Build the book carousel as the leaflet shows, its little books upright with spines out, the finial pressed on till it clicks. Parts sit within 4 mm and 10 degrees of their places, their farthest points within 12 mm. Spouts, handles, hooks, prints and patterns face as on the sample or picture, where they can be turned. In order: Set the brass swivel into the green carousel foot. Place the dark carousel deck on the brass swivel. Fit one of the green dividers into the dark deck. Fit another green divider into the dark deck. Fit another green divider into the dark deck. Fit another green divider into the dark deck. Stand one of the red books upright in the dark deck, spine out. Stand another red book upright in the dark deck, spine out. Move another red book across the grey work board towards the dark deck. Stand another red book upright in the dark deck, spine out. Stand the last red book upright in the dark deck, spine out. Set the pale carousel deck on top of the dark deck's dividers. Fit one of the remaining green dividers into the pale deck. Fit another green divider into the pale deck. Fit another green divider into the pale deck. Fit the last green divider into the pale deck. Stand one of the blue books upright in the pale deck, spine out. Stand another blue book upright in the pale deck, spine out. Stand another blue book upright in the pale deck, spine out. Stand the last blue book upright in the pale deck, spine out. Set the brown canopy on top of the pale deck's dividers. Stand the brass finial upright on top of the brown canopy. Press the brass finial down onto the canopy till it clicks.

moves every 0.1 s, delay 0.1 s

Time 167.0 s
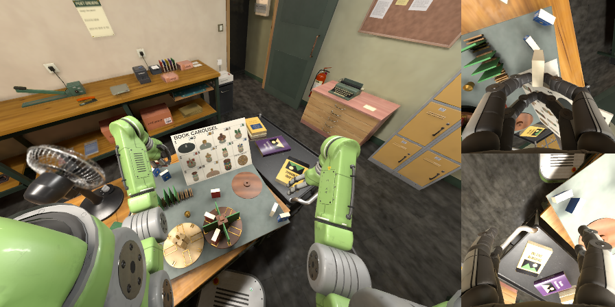C548 R581646326500600500402500518126t518426647i518574647m482574647r482426647e559608256 L424639365510595529493471596012t519513646i518485646m482494647r482504647e442615282 E510548

B487487500
B477478500
B468469500
B461462500
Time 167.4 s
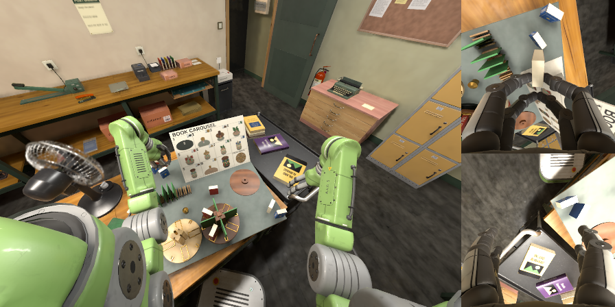C549 R582646324500600499402500518126t518426647i518574647m482574647r482426647e561608253 L425640363510595529493472596012t519513646i518485646m482494647r482504647e445614278 E510548

B457457500
B454456500
B454456500
B456458500
